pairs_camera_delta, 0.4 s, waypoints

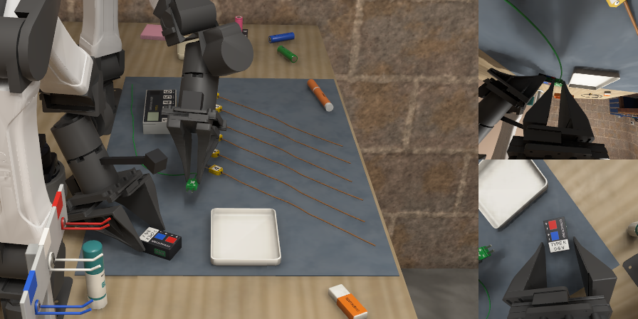R -131 108 1038, 37 88 30, -43 45 -78, 53. L -71 25 1113, -11 98 -14, 99 9 -11, 15. Camera 656, 3 -86 -52

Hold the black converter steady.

R: position x=+0 y=+4 z=+2 | L: position x=+0 y=+0 z=+0 rotation rx=+0.0 ry=-0.1 rz=+0.0 grip=-10
